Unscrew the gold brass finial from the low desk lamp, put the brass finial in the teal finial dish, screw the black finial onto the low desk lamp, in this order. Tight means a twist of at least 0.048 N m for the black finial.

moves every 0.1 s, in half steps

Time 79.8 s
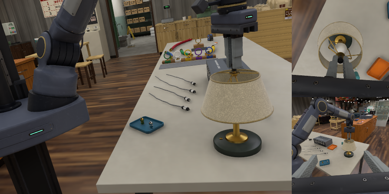C519 R409489355589517543545495411110e316440383 L550541397500600500479500598012e481460428

L496498502500612500500
L496498504500614500500
L498498504500612500500
L498498504500614500500
L498498504502614500500
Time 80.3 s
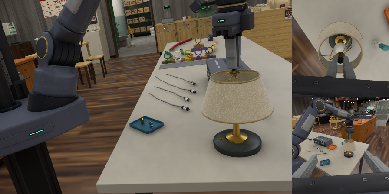C519 R409489355589517543545495411110e316440383 L549541397500600499574500568012e483460433

L498498504502614500500
L498498504500612500500
L498498504500614500500
L498498504500612500500
L498498504502612500500
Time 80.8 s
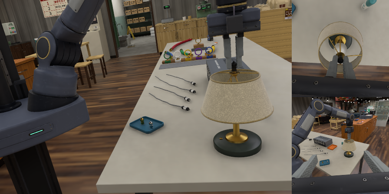C519 R409489355589517543545495411110e316440383 L549541397500600500596500471012e485461438

L498498504502614500500
L498498504500614500500
L498498504500614500500
L498498504500614500500
L498498504500616500500
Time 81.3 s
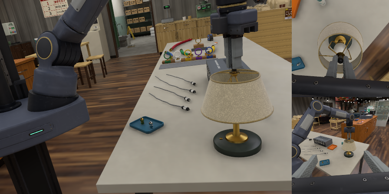C519 R409489355589517543545495411110e316440383 L549541397500600500523500403012e488463442

L498498504500606500500
L498498504500566500500
L498498502500526500500
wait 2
L498498502500500500512
hold
